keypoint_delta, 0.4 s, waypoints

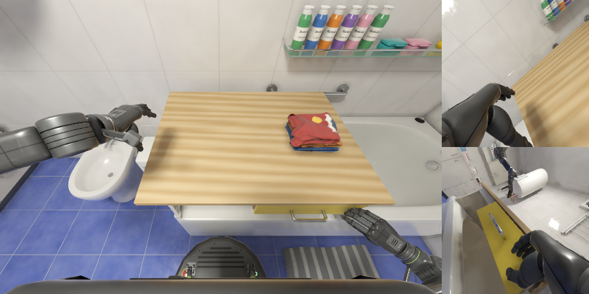R 471 641 151, -37 59 72, -66 -71 24, 31, tips 15 24 124, 21 70 125, 4 70 125, -12 70 122, -25 72 109. L -236 376 354, 5 95 31, -16 31 -94, 96, tips 15 13 123, 21 -106 124, 4 -106 126, -12 -107 122, -28 -103 103. Base. Head 0 50. Camera 1365, 0 79 61, 100 0 0

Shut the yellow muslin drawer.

R499501500504503499498497502t500500500r500501500l496502500 L500501501500499501500499501t500500500i500500500m500500500r500500500l500499500 B500500500
